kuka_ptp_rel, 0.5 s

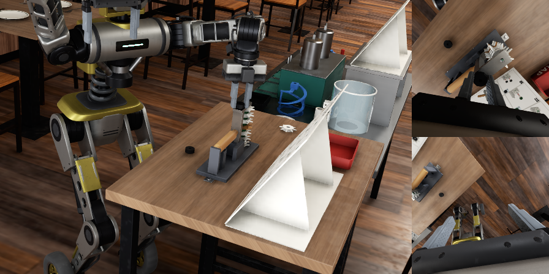R joints 152 25 -137 59 -39 110 -161, 445 -260 366, 0 0 -100, 0 -100 0, 110. L joints 107 17 -89 63 -78 102 -158, 533 99 167, 0 0 -100, 42 91 0, 26. Torso joints 318. Base. Camera 1618 -905 741, -70 58 -42, 60 80 10

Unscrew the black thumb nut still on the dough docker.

L: PTP_REL {A1 0.60, A2 0.22, A3 -1.18, A4 0.17, A5 1.12, A6 -0.86, A7 34.02}
L: GRIP(13.7)
